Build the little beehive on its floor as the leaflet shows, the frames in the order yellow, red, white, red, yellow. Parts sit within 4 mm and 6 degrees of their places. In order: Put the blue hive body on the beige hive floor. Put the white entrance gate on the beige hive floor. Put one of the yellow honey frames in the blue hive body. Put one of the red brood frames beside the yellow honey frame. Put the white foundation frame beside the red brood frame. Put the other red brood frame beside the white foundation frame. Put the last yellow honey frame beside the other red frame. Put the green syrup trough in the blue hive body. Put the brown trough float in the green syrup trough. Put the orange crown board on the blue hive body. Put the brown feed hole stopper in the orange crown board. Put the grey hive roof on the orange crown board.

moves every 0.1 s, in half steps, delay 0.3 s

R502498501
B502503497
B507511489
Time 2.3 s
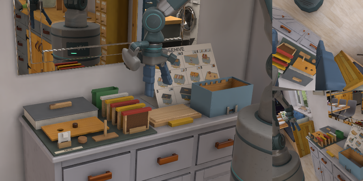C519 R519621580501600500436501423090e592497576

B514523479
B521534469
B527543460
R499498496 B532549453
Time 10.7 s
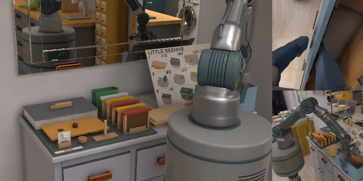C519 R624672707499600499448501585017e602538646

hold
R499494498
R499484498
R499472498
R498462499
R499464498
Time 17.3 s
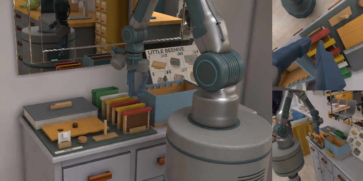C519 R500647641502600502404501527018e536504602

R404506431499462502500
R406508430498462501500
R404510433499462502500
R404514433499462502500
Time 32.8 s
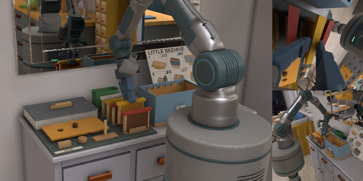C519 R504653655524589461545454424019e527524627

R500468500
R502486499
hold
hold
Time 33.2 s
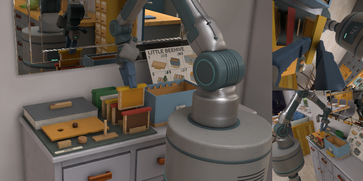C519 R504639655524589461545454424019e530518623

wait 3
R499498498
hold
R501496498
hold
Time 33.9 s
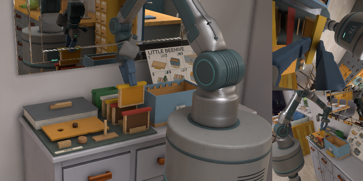C519 R504638655524589460545454424019e530518623

hold
R502476499500504500500
R505456503500508500500
R511444509500520500500
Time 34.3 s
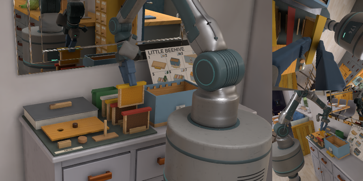C519 R504638655524589461545454424019e530518622

R517446514500530500500
R518456518500536500500
R518470518500538500500
R518480519500538500500
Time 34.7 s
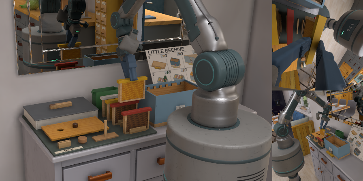C519 R505630656520589458537454420019e535514620

R518484519500538500500
R518486518500538500500
R518490518500538500500
R518492518502538499500
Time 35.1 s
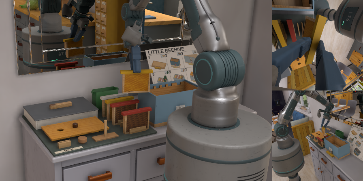C519 R508624660508589455514454412019e542512622

R516494518502538499500
R516494518501538502500
R517496520501538502500
R518498519500538500500
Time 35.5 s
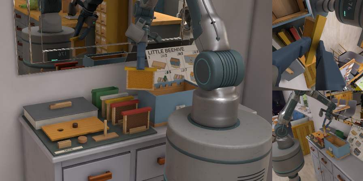C519 R512623664496589454489454412019e547511622

R518498518500536500500
R517498520502536499500
R517498520502538499500
R517498520500538500500
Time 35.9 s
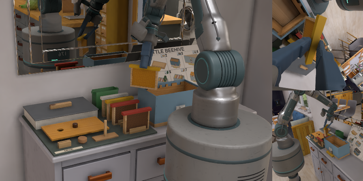C519 R516623669482589458463454419019e552510623

R518498519500538500500
R517498522502538499500
R517498520502538499500
R518502519500538500500
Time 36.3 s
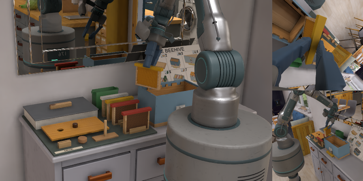C519 R519623673472589463445454430019e557509623

R518508519500536500500
R512538513500526500500
R506570506502514499500
R501592502502506499500
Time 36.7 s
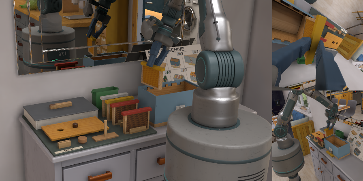C519 R522624678464589472428454448019e561508623

R499592498
R501574496
R501548496
R501520498
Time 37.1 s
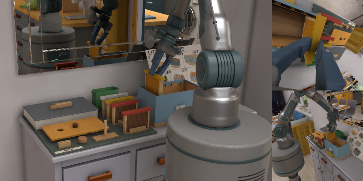C519 R523639680461589476423454455019e560515631

R499504496
hold
hold
hold
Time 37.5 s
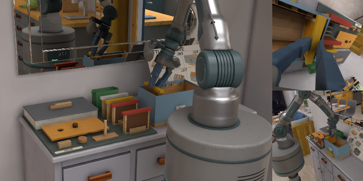C519 R523649680461589477423455455019e560518635

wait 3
R497498497
hold
hold
R501496498
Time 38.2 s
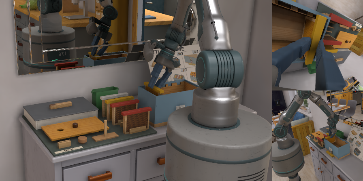C519 R523649680461589477423455455019e559518635

R501498498
R499500498500502500500
R498506499
R499510498499500498500
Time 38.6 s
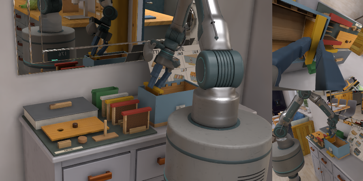C519 R523649680461589477423455455019e559518635

R499514498
R499516496500500500500
R499516496
R501514496
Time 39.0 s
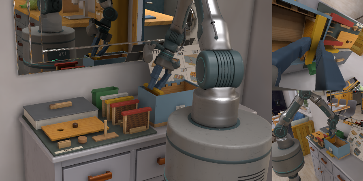C519 R523652680462589476423455455019e559520636

R501510498
hold
hold
hold
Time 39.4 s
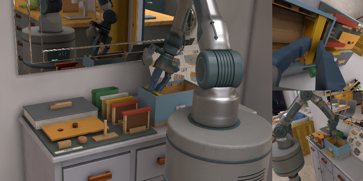C519 R523655680461589476423455456019e559522638

R499500496500500500510
R499500496500500500508
hold
hold
R499496496
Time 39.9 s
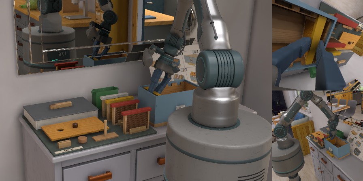C519 R523655680461589476423454456029e559522638

R497484497
R497468497
R499444496500496500500
R497432490500492500500
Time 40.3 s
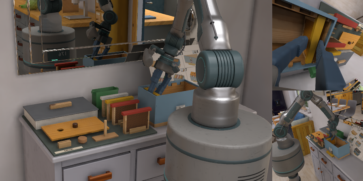C519 R523654680461589476423455456027e559521638

R494446481500480500500
R489474470500468500500
R486492467500462500500
R487494464500462500500
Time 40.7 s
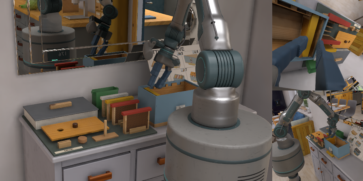C519 R523644679462589475425455452027e559515632

R487494464500460500500
R489496464498460501500
R489498464498462501500
R489498464500462500500
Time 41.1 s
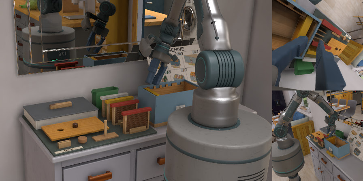C519 R520642673470589466440455434027e555515630

R487496464500460500500
R490496466500460500500
R490498467500462500500
R490498466499462498500
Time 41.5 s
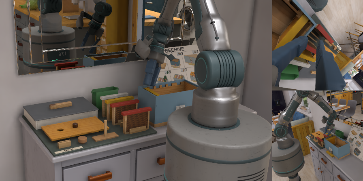C519 R518641666481589459461455420027e550515629

R490500466499462498500
R488500466500462500500
R490502467498462501500
R490504467498462501500
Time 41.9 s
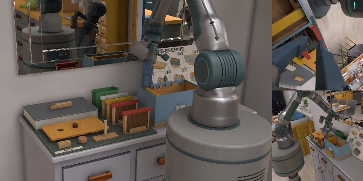C519 R515642658495589455488455412027e545515627

R490508467500462500500
R490510467500460500500
R491514469500460500500
R489522470500462500500
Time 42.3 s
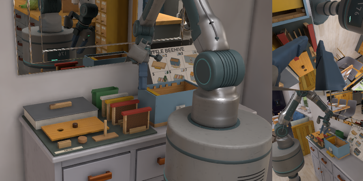C519 R513643652507589455513454412027e540515625

R491536469500464500500
R491548471500466500500
R494548481500476500500
R497540490500488500500
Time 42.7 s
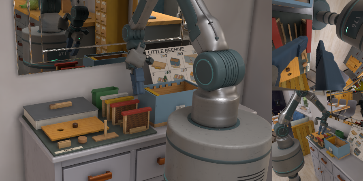C519 R511647647518589458534454418027e533517623

R501522498
R504508499
R502498499
hold
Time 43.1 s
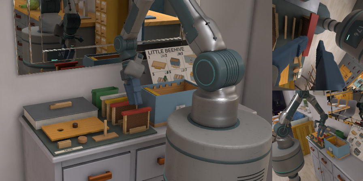C519 R510657643524588460546453424027e527522625

hold
hold
R504498499
hold
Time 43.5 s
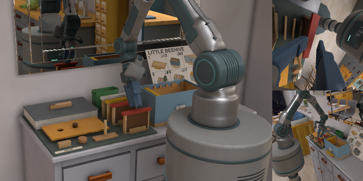C519 R510657643524589460546454424027e527522625

hold
R502498499
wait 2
R502514499
R502530501
R502534501
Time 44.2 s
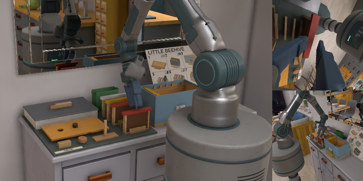C519 R510657644524589460545454424027e528522625

R500524500
R501510498
hold
hold
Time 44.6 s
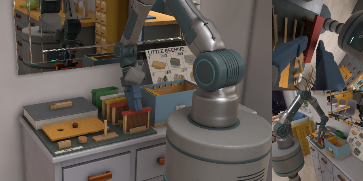C519 R510663644524589460545454424027e526526628

R502498499500500500486
hold
hold
hold
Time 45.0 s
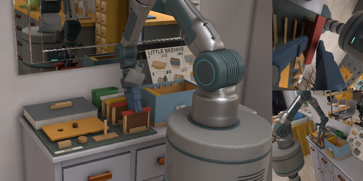C519 R510663644524589460545454424021e525526628

R501494498
R501482498
R501466498500500500490
R502442499
R500420500
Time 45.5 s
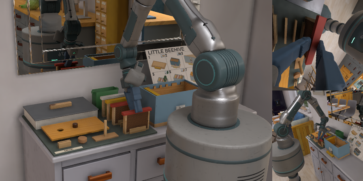C519 R510662644524589460545454424019e526525628

R500412500
R500416500500500500500
R502436499
R502456499
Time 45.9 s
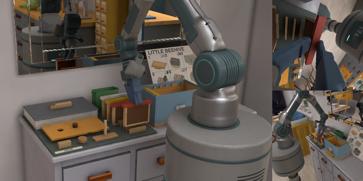C519 R510650644524589461545454424019e531517621

R501478498
hold
hold
R502498499
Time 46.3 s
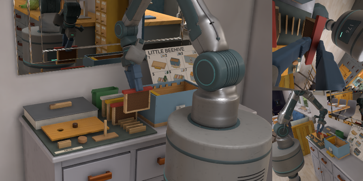C519 R510639644524589461545454424019e534512617

R502494499
R502476501500504500500
R506456505500508500500
R511446515500520500500
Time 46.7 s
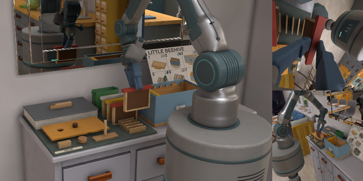C519 R510638644524589460545454424019e534512617

R516446524500530500500
R518458530500536500500
R520470532500538500500
R519480530500538500500
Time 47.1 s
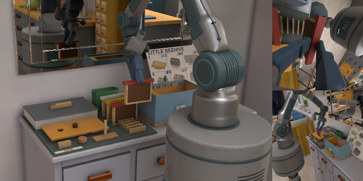C519 R512629647519589458535454418019e539509615

R519484530500538500500
R518486530502538499500
R518490530502538499500
R518492530500536500500
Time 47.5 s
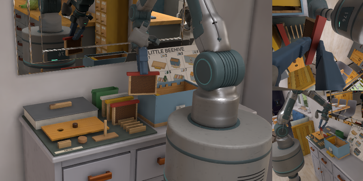C519 R515624654507589454511454412019e545508617

R518494530500538500500
R518496530500538500500
R518498530502538499500
R518498530502538499500
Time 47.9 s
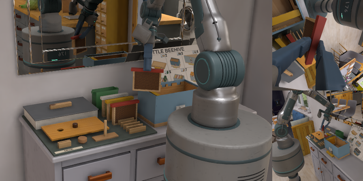C519 R519623661494589454487454412019e550508620

R518498532502538499500
R518498532501538502500
R518498532501538502500
R518498532500538500500
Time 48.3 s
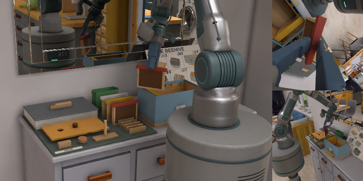C519 R522623668483589458463455419019e555509622

R518498532502536499500
R518500532502536499500
R518500532502538499500
R518502532500538500500
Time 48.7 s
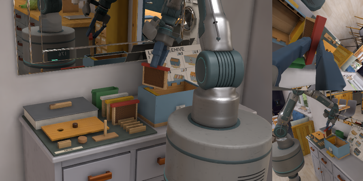C519 R526623675471589464443454432019e560509624

R518508530500536500500
R511538522500526500500
R505570511502516499500
R501592504
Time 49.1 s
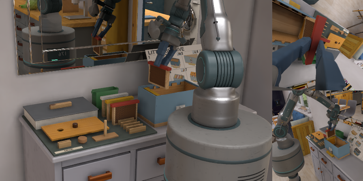C519 R530624682463589473426454450019e564509625

R500592500
R501574496
R501548496
R499520496
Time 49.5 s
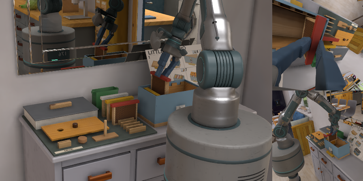C519 R531644684461589475423454455019e564517634

R499506496
R499498496
hold
hold
